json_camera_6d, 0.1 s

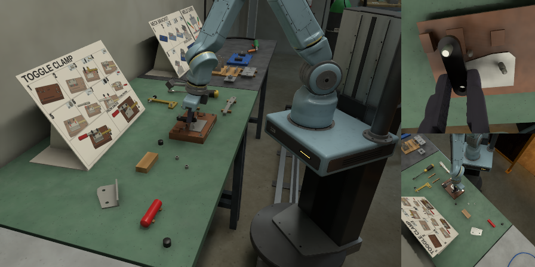R -31 -59 1015, -18 84 51, 21 -47 86, 19. Base. Camera 1363, 1 -87 -49
{"arm": {"position": [-0.031, -0.059, 1.015], "rotation": [-0.962, -0.257, 0.093, 0.209, -0.474, 0.855], "gripper": 0.019}, "base": [0.000, 0.000, 0.000]}

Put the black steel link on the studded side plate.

{"arm": {"position": [-0.031, -0.055, 1.017], "rotation": [-0.962, -0.256, 0.092, 0.207, -0.470, 0.858], "gripper": 0.000}, "base": [0.000, 0.000, 0.000]}
